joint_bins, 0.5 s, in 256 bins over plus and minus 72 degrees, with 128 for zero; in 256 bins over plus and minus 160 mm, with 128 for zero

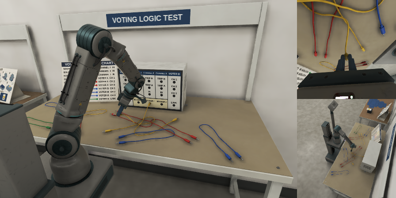R joints 59 21 42 120 15 59 -125, 423 -51 77, -7 50 -86, -99 -14 0, 10. Torso joints 454. Base. Camera -413 -493 544, 88 28 -39, 29 -96 -4

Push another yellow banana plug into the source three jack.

132 126 118 124 143 113 155 1 128 128 128 128
